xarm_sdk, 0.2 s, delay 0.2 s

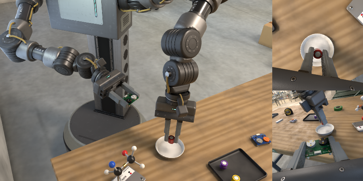R 466 364 94, 30 92 -26, 95 -31 0, 49. L 548 529 57, 26 4 -97, 12 -99 0, 18. Camera 1085 610 640, -75 -27 -61, -35 94 1
right.set_servo_cartesian([466.2, 364.3, 94.4, 179.1, -75.1, 73.0])
right.set_gripper_position(380)
left.set_servo_cartesian([547.7, 529.2, 56.7, -179.7, -15.1, 6.9])
left.set_gripper_position(143)

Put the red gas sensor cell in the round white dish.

right.set_servo_cartesian([466.1, 364.0, 94.7, 178.8, -75.0, 73.3])
right.set_gripper_position(305)
left.set_servo_cartesian([547.2, 527.9, 45.5, -179.7, -15.1, 6.9])
left.set_gripper_position(3)
